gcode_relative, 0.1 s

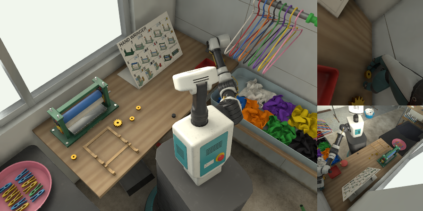R 615 -616 17, 0 -30 -96, 99 -14 4, 38, tips 15 20 125, 24 73 125, 6 73 125, -10 40 66, -22 40 60. Base. Camera -397 479 1255, 52 -34 -78, -54 -84 0

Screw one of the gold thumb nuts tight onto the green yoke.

G91 G1 X0.0 Y-0.2 Z-0.6 A-0.1 B-0.1 C2.0 S37.9
M100 (little) -1.0 -0.7 0.6
